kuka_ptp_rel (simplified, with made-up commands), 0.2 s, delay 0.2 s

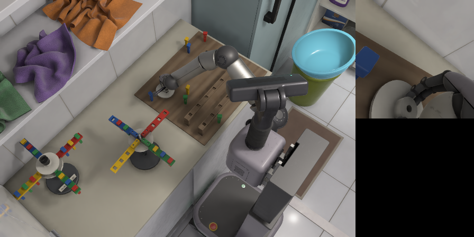R joints 120 13 26 89 82 43 -71, 597 -129 816, -1 0 -100, 86 -52 -1, 24, tips 13 20 104, 20 57 105, 5 57 105, -8 34 52. Torso joints 701. Base. Camera -99 539 2282, 32 -35 -88, -78 -63 -4

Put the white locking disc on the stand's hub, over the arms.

PTP_REL {A1 5.30, A2 0.77, A3 3.99, A4 3.96, A5 3.13, A6 0.60, A7 -7.44}
GRIP(9.6)
SET_thumb({thumb_x 0.0, thumb_y 1.8, thumb_z -0.9})
SET_ring({ring_x 0.0, ring_y 0.0, ring_z -1.6})
